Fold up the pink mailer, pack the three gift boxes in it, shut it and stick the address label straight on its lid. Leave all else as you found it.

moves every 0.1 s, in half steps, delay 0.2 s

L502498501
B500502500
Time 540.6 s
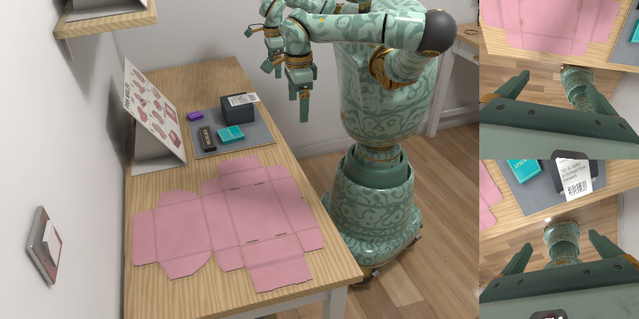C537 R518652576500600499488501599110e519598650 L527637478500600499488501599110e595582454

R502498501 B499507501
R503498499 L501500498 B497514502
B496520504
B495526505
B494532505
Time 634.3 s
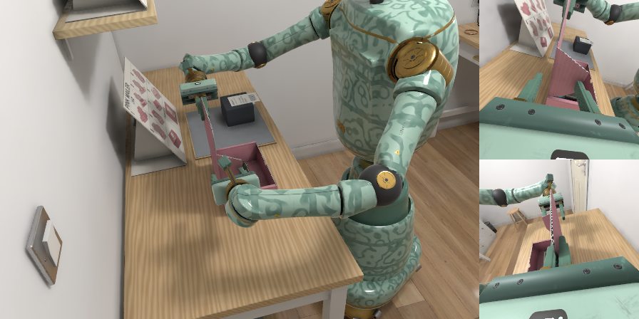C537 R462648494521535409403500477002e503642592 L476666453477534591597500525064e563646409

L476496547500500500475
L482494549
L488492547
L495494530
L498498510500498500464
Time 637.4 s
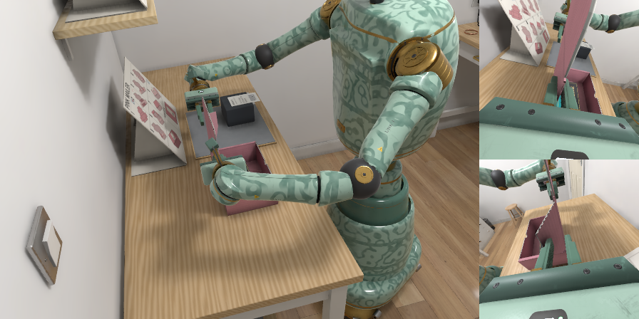C537 R461667518520534408402500479036e511650607 L470665469481534592598500521009e554648417

R501498442
R506500456498500508500 L508502502498498508500
R517500483495502524500 L520504505493500522500
R524502501492502534500 L528506507490500532500
R526504507492500536500 L532508508490500536500
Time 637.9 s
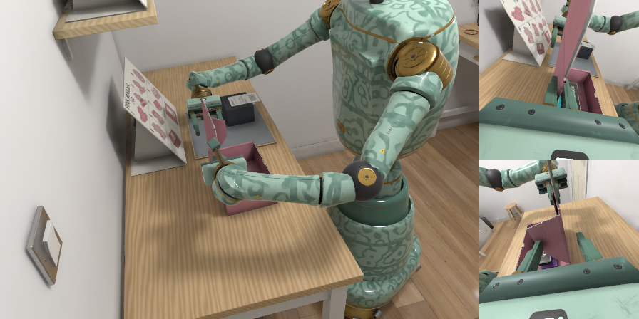C537 R463667506520534408403495477066e510652600 L471665469477534591597505523009e555648416

R524506505492500536500 L530510507492500536500
R522508505492502536500 L530512505492500536500
R522510505492502536500 L530514505490500534500
R524512503492500536500e533526518 L530516507490502534500
R522514503492500536500e535526516 L528520507490502536500
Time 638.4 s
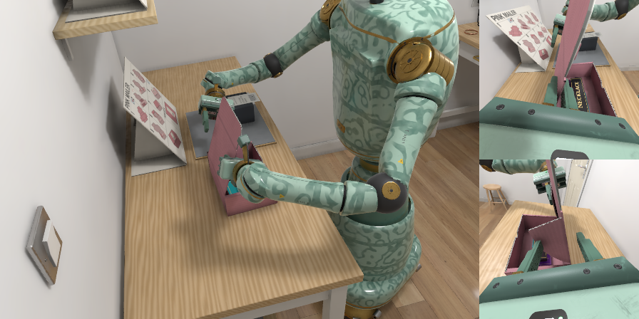C537 R470669508508532406410461479066e518660607 L478667470465531588590539522009e568656413

R520516505490500536500 L526520505492502536500
R518516505490500534500 L526522505492500534500
R518518503492500534500 L524524505490500534500
R513510521495502528503 L520520505493500526500
R499496552 L510512502497500512500
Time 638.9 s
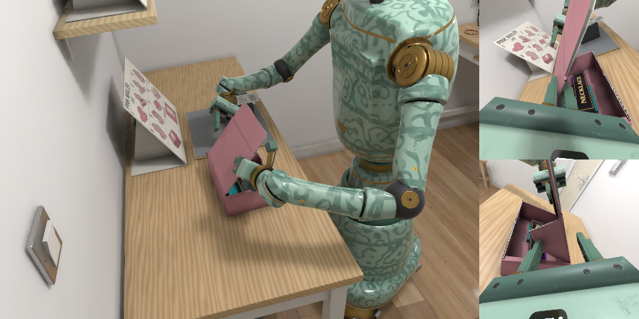C537 R475674509499525403428432483066e529668610 L485671472455525586571568517009e580664415

R487476557508506498494
R480450535523516489500
R480430507535526484490
R485422485543530480500
R497432470545528476486
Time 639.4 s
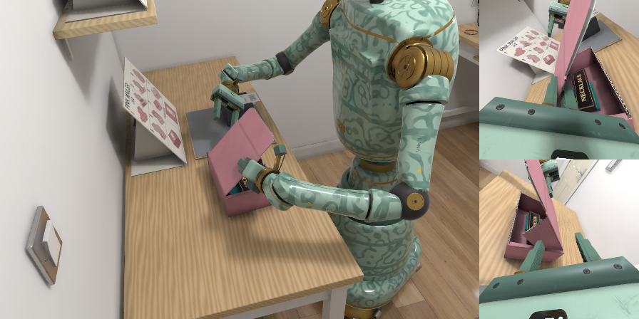C537 R473667519489535407430431482051e531664620 L487673473453523585565575515009e584668418

R516450457548526470500
R539470442550522464484
R558486431550516460500
R570496425548512460487
R572498425546512462500
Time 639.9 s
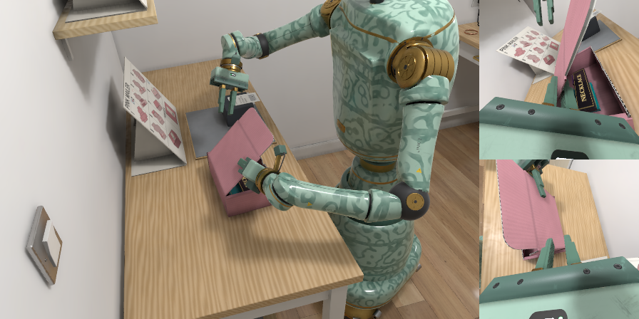C537 R477654508485575436411462476021e507641611 L487673473453523586565575515009e584668418

R568498427540510466494
R562500427531506474500
R554504429519504485500
R545508430506502494500
R539516444500500504500
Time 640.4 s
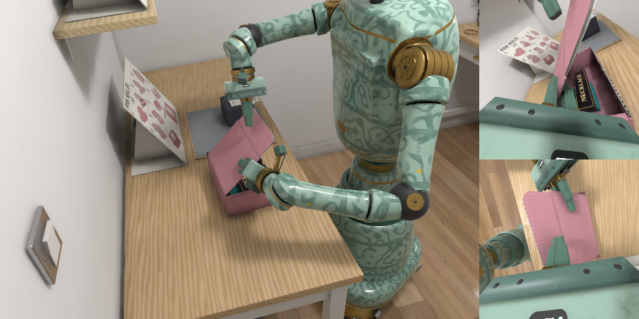C537 R495654488505595469403498477000e497620578 L487673473454523586565575515009e584668418

R534530468495500516500e509526478
R533538488491500524500
R530546499491500526500
R522554501491500526500 L496498502502498498500
R512558501491498528500 L498500502502496502500
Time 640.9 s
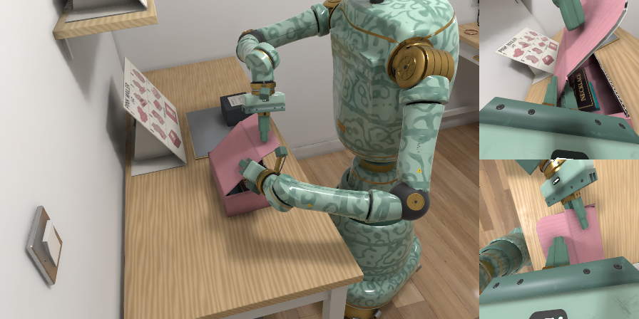C537 R503660478493594468404485478000e499622566 L488674472455523586564575513009e584668418

R494556502490498534500 L500500502502496504500
R474554499490500540500 L502500502502498506500
R472546501492500534500 L504502502502498508500
R486536503495500518500 L508506502501500512500
R498530504498500508500 L510510502499502516500
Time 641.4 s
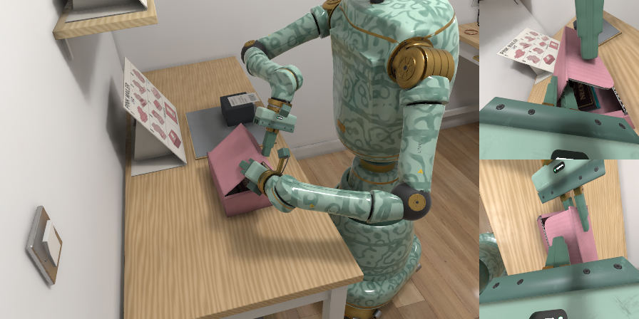C537 R502673477463584460414453480000e501632569 L488675472452522585559580512009e586669419

R502526504500500504500 L512512503499502518500
R502524506 L512514503499502518500
R502522506 L512514503497502518500
R502522506 L512516503497502518500
R504520506 L512516503497502518500
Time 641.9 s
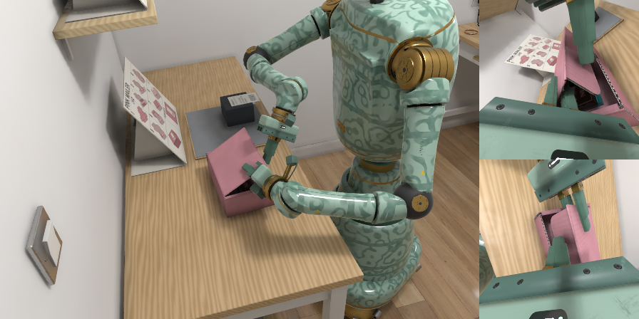C537 R502680478458581458417447480000e502637570 L489678473448516584544589510009e590673424

R502516506 L510514502499502514500
R498506504500502502500
hold
hold
R505474510502500490500
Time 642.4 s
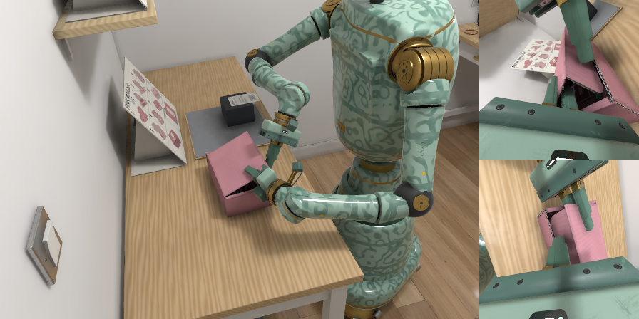C537 R504684478458581459417447481000e504640570 L490681473447512584533594507009e592677428

R513448519505500480510
R509436522507502474500
R501442524512502469540
R473450527518500455500
R446462529525502443524
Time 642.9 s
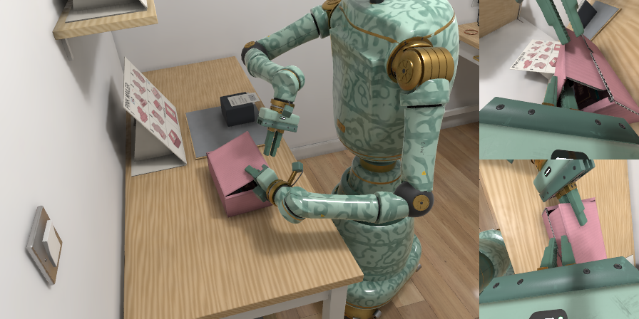C537 R506674482471588463410462479024e501634572 L491681473447512584533594507009e592676428

R437486521525502439500 L502504500
R437512511523500441509
R446526505521498449500
R456532502516500457500
R466534500514500467500
